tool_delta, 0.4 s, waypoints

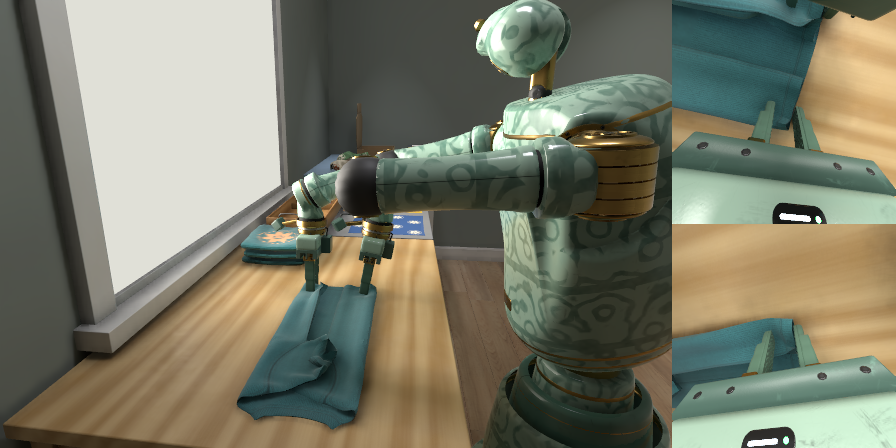R -61 401 919, -2 100 -8, 16 8 98, 28. L 60 401 899, -19 98 -4, 15 7 99, 26. Base. Camera 419, 0 27 96, 100 1 0

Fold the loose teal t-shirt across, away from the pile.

R500495505500500500490 L500495505500500500491
